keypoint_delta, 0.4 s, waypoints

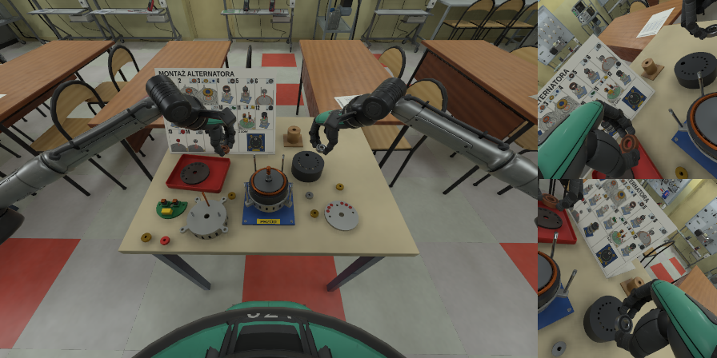R 152 383 431, 0 100 1, -49 -1 87, 23, tips 14 25 124, 24 62 124, 6 65 125, -10 43 56, -22 42 51. L -125 374 413, 1 100 -1, -33 -1 -94, 23, tips 16 -28 124, 23 -63 125, 6 -68 125, -10 -43 56, -22 -42 51. Base. Head 0 48. Camera 1365, 0 78 63, 100 0 0

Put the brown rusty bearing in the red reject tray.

R437462462493501512507501487t501516496i499494498m500492497r500500500l500500500 L463565522508500513493499487t500486496i499506499m500509497r500500500l501501501 B500500500
